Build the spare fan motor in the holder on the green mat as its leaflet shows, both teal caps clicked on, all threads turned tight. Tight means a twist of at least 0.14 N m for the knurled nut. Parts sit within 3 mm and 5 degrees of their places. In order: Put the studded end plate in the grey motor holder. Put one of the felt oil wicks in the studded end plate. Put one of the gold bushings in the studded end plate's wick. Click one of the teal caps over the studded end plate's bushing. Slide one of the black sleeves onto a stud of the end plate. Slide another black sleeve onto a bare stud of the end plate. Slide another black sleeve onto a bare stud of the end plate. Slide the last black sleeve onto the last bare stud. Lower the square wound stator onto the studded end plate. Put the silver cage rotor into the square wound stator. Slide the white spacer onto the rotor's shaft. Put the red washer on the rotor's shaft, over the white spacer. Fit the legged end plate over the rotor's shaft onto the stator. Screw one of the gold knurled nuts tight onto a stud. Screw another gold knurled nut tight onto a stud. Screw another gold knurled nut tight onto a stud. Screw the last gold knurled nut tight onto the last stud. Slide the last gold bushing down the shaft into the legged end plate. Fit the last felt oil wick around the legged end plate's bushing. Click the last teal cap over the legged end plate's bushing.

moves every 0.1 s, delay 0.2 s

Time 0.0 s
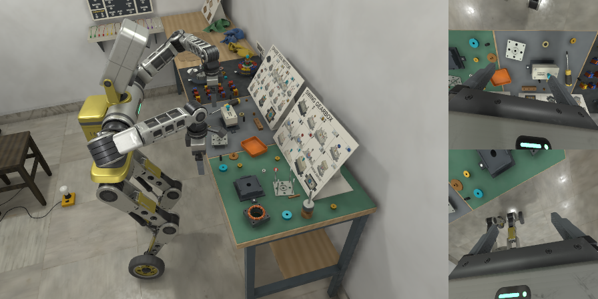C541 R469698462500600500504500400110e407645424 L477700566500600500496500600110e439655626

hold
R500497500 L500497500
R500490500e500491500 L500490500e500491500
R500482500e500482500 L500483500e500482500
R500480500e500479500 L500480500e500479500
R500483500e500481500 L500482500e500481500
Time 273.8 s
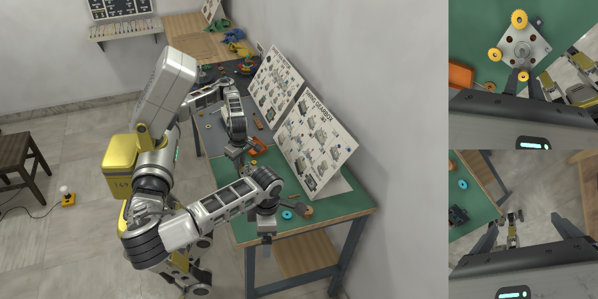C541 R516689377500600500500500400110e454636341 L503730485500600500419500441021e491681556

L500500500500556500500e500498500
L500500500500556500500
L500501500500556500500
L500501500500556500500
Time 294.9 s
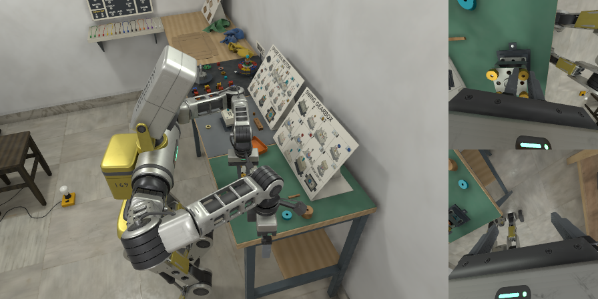C541 R516689377500600500500500400110e454636341 L506729470501600500401500512020e501683541

L500500500500555500500
L500500500501555500500
L500500500501555500500
L500500500500555501500
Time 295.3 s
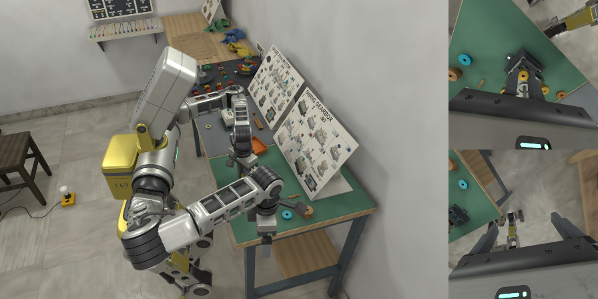C541 R516689377500600500500500400110e454636341 L506729470501600500443500582020e500683542

L500500500500555501500
L500500500501555500500
L500500500501555500500
L500500500500555500500
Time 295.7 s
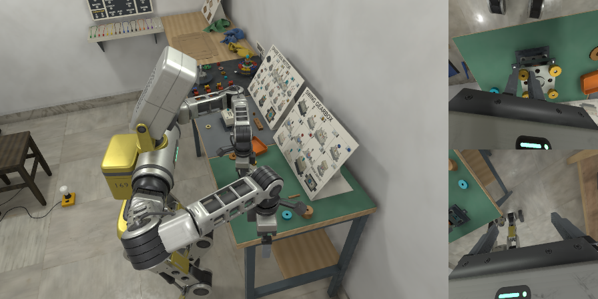C541 R516689377500600500500500400110e454636341 L506729470500600500523500597020e500683542

L500500500500552500500
L500500500500546500500e500497500
L500500500500533500500
L500500500500515500500
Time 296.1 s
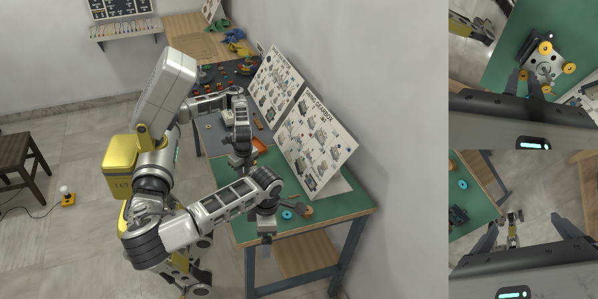C541 R516689377500600500500500400110e454636341 L506729470500600500586500551020e500684542

L500500500500504500500
hold
hold
L500500500500500500510
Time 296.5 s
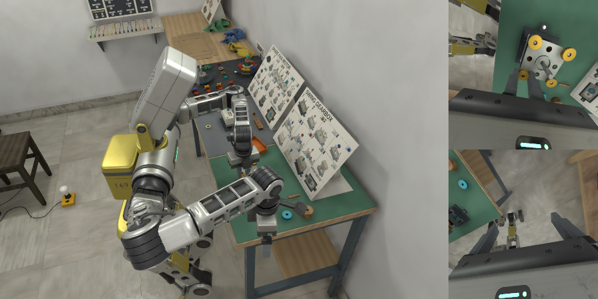C541 R516689377500600500500500400110e454636341 L506729470500600500595500531020e500683542

hold
hold
hold
L500500500500490500500
L500500500500473500500
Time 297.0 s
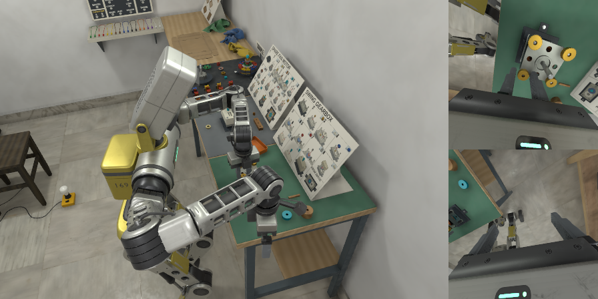C541 R516689377500600500500500400110e454636341 L506729470500600500595500531030e500683542

L500500500500459500500
L500500500500451500500
L500500500500447500500
L500500500500445500500
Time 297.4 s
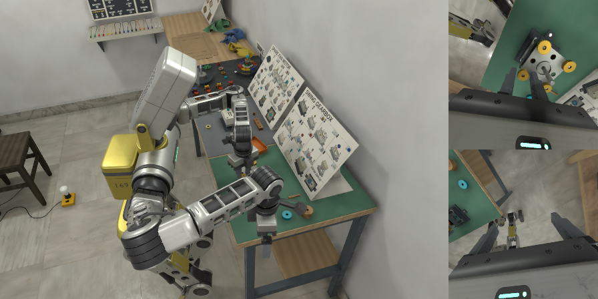C541 R516689377500600500500500400110e454636341 L506729470500600500578500563030e500683542

L500500500500445500500
L500500500500445500500
L500500500500445500500
L500500500500445500500e500497500
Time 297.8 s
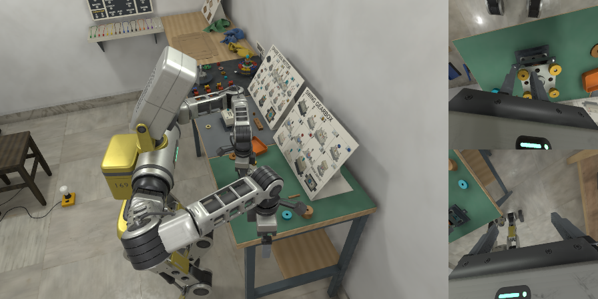C541 R516689377500600500500500400110e454636341 L506729470500600500506500600030e501683541

L500500500500445500500
L500500500500445500500
L500501500500445500500
L500500500500445499500
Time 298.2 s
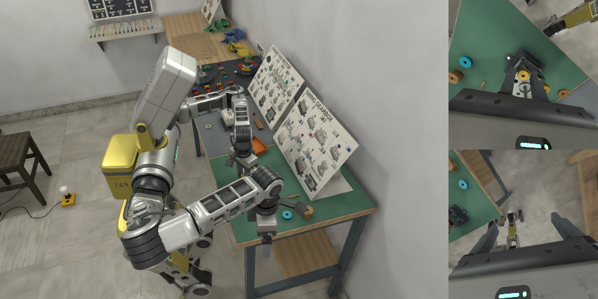C541 R516689377500600500500500400110e454636341 L506729470500600500430500571030e501683541

L500500500500446499500
L500500500500446500500
L500500500500445500500
L500500500500445500500e500496501
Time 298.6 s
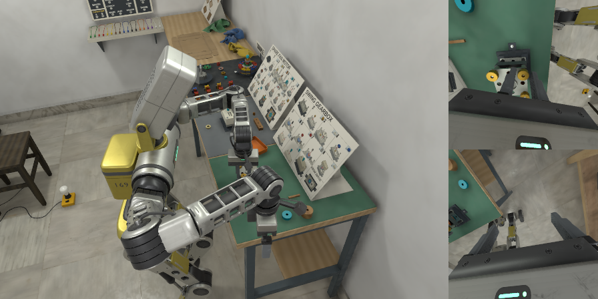C541 R516689377500600500500500400110e454636341 L506729470500600500400500496030e501683541

L500500500500445499500
L500499500500445499500
L499500500500445500500
L500500500500445500500
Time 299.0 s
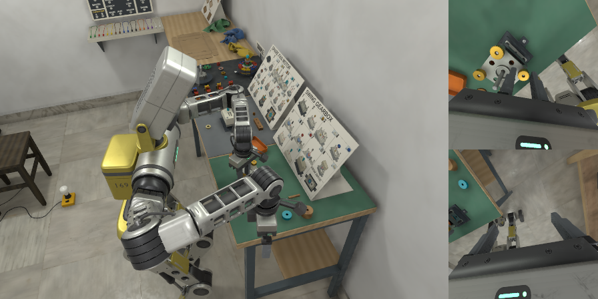C541 R516689377500600500500500400110e454636341 L506729470500600500437501423030e501682541

L500500500500445500500
L500500500500445500500
L500500500500445500500
L500500500500445499500
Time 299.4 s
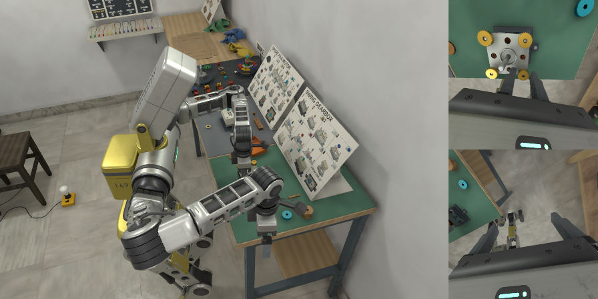C541 R516689377500600500500500400110e454636341 L506729470500600500516500401030e501682541

L500500500500448499500
L500500500500454500500
L500500500500467500500
L500500500500485500500
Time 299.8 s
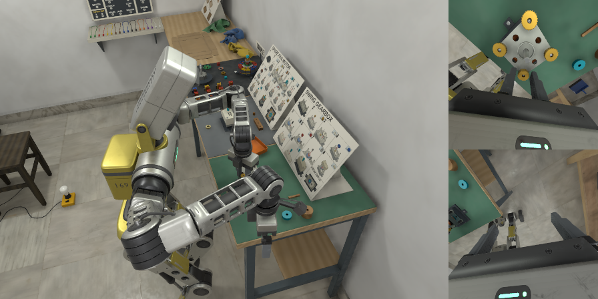C541 R516689377500600500500500400110e454636341 L506729470501600500583500444030e501683541

hold
hold
L500500500500500500470
hold
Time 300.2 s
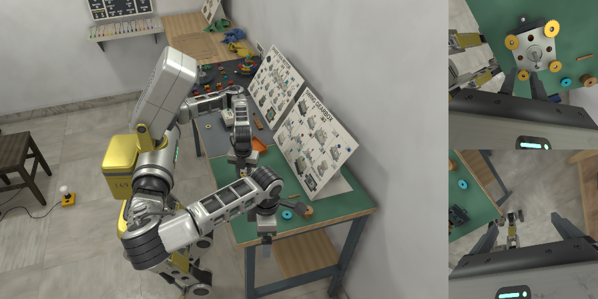C541 R516689377500600500500500400110e454636341 L506729470501600501596500472030e501683541

hold
hold
L500500500500503500500
L500500500500518500500
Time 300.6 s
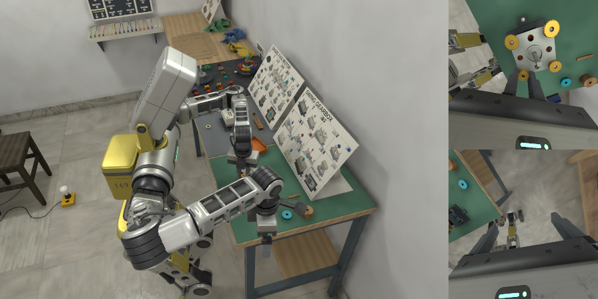C541 R516689377500600500500500400110e454636341 L506729470501600501596500472021e501683541

L500500500500534500500
L500500500500546501500
L499500500500552501500
L499500500500554500500e500497500
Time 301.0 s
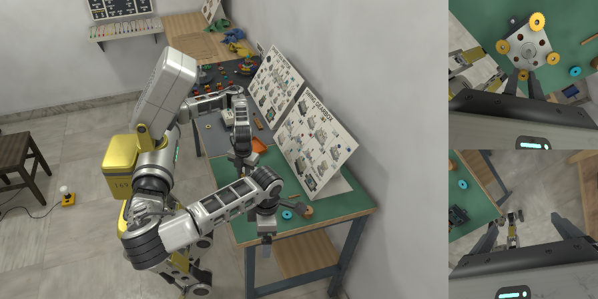C541 R516689377500600500500500400110e454636341 L506729470501600500580500440021e501683541

L499500500500555500500
L499501500500555500500
L499501500500555500500
L499501500500555500500
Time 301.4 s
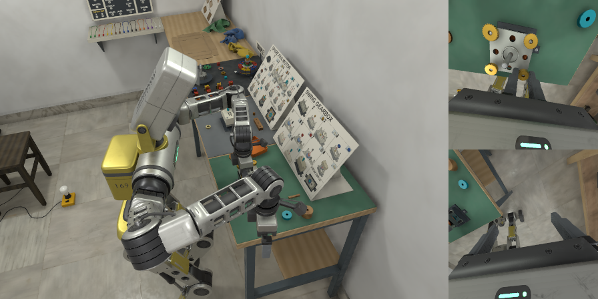C541 R516689377500600500500500400110e454636341 L506729470501600500509500400020e501682542

L499501500500555501500
L499501500501555501500
L499501500501555500500
L500501500500555500500e500498500
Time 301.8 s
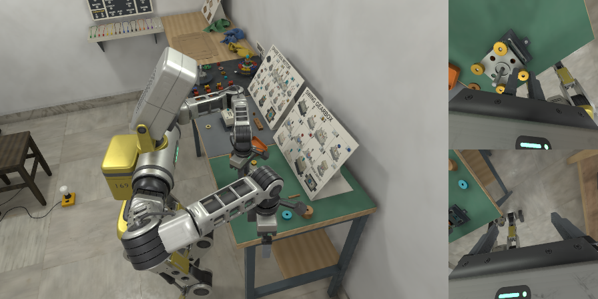C541 R516689377500600500500500400110e454636341 L506729470500600500432500426020e500683542

Re500497500 L500501500500556501500
L500501500500555500500
L500501500500555500500
L500501500500555500500
